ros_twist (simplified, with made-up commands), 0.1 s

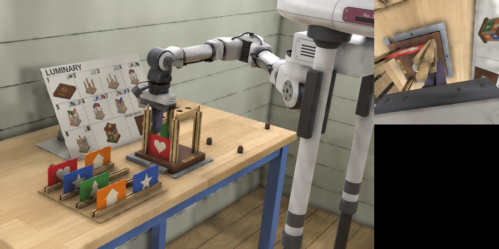R 626 209 936, 0 1 -100, 99 12 0, 2. Base. Camera -516 1288 1509, 64 -69 -33, -71 -70 7

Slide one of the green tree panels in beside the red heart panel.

twist: {linear: {x: 0.000, y: 0.000, z: -0.020}, angular: {x: 0.00, y: 0.00, z: 0.00}}
gripper: {position: 0.000}
cmd_vel: {linear: {x: 0.000, y: 0.000}, angular: {z: 0.00}}
